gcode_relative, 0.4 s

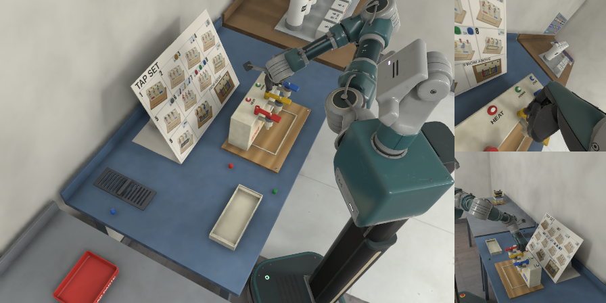R 111 -552 1009, 1 0 -100, -36 -93 0, 0, tips 21 44 81, 17 46 124, 6 44 74, -10 40 66, -22 38 60. Base. Camera 562 429 2042, -19 -57 -80, -97 22 7

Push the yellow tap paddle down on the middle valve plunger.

G91 G1 X0.1 Y4.2 Z-14.1
M100 (index) -0.5 -1.3 0.3
